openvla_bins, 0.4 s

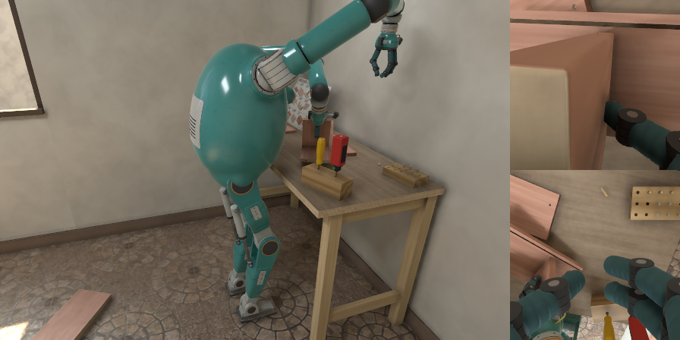R 502 -387 1251, -2 90 44, 55 38 -75, 14, tips 0 -17 146, 12 15 147, -12 15 146. L 280 -161 1410, 11 60 79, -18 79 -58, 11, tips 0 13 144, 12 -15 147, -12 -15 146. Base. Camera 1325, 1 -91 -41

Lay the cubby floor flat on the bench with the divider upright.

128 128 128 128 128 128 30 128 128 128 128 128 128 128 128 128 97 144 137 88 88 117 0 128 128 128 128 128 128 128 128 128 128 128 128
